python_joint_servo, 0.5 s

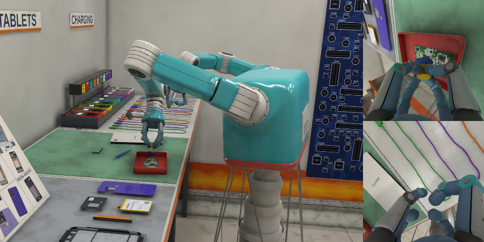R joints 88 58 -64 118 81 -84 -121, 469 -150 915, 33 12 -94, -88 -33 -35, 6, tips 0 0 123, 19 0 91, 0 19 91, -19 0 91. L joints 112 46 -106 112 -68 99 57, 361 246 866, -23 59 -78, 87 -23 -44, 11, tips 0 12 119, 11 0 120, 0 -12 121, -13 0 121. Torso joints 318. Base. Camera -225 1464 1303, 36 -90 -25, -93 -38 4
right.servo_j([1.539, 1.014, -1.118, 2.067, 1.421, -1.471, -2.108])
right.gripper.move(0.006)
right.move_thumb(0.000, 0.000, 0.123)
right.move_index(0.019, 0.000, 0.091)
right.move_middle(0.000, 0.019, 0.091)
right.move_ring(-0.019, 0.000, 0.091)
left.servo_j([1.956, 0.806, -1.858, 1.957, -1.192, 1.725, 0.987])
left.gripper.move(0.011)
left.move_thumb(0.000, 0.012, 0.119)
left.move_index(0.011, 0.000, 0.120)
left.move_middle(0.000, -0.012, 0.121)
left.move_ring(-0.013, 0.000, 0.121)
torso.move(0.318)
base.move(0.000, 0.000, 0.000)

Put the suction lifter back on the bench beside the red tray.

right.servo_j([1.538, 1.013, -1.119, 2.065, 1.419, -1.470, -2.109])
right.move_index(0.019, 0.000, 0.092)
right.move_middle(0.000, 0.020, 0.091)
right.move_ring(-0.019, 0.000, 0.092)
left.servo_j([1.993, 0.843, -1.825, 1.961, -1.144, 1.736, 1.010])
left.gripper.move(0.000)
left.move_thumb(0.000, -0.015, 0.097)
left.move_index(-0.028, 0.000, 0.080)
left.move_middle(0.000, 0.027, 0.079)
left.move_ring(0.027, 0.000, 0.079)
